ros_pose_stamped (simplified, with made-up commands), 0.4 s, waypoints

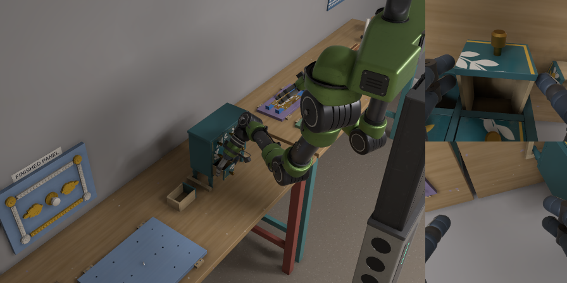R 526 -386 289, 63 15 -76, 1 98 20, 96, tips 0 -57 145, 12 55 147, -12 56 146. L 573 6 123, 31 -2 -95, 2 100 -1, 84, tips 0 51 145, 12 -50 147, -12 -50 147. Base. Camera -294 1188 1375, 49 -62 -61, -79 -61 -2
right_pose: {position: {x: 0.5262, y: -0.3857, z: 0.2893}, orientation: {x: 0.036, y: 0.938, z: 0.094, w: 0.331}}
right_gripper: {position: 0.0960}
right_thumb: {thumb_x: 0.0000, thumb_y: -0.0573, thumb_z: 0.1452}
right_index: {index_x: 0.0115, index_y: 0.0554, index_z: 0.1470}
right_middle: {middle_x: -0.0115, middle_y: 0.0562, middle_z: 0.1464}
left_pose: {position: {x: 0.5733, y: 0.0062, z: 0.1232}, orientation: {x: 0.007, y: 0.988, z: -0.008, w: 0.156}}
left_gripper: {position: 0.0836}
left_thumb: {thumb_x: 0.0000, thumb_y: 0.0507, thumb_z: 0.1454}
left_index: {index_x: 0.0115, index_y: -0.0499, index_z: 0.1473}
left_middle: {middle_x: -0.0115, middle_y: -0.0500, middle_z: 0.1474}
base: {forward: 0.0000, left: 0.0000, turn_left: 0.000}

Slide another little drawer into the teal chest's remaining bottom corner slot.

right_pose: {position: {x: 0.5258, y: -0.3856, z: 0.2895}, orientation: {x: 0.036, y: 0.938, z: 0.094, w: 0.331}}
right_gripper: {position: 0.0961}
right_thumb: {thumb_x: 0.0000, thumb_y: -0.0574, thumb_z: 0.1451}
right_index: {index_x: 0.0115, index_y: 0.0558, index_z: 0.1469}
right_middle: {middle_x: -0.0115, middle_y: 0.0555, middle_z: 0.1461}
left_pose: {position: {x: 0.5134, y: 0.0213, z: 0.1193}, orientation: {x: 0.009, y: 0.975, z: -0.005, w: 0.221}}
left_gripper: {position: 0.0965}
left_thumb: {thumb_x: 0.0000, thumb_y: 0.0575, thumb_z: 0.1453}
left_index: {index_x: 0.0115, index_y: -0.0564, index_z: 0.1471}
left_middle: {middle_x: -0.0115, middle_y: -0.0564, middle_z: 0.1472}
base: {forward: 0.0001, left: 0.0000, turn_left: 0.000}
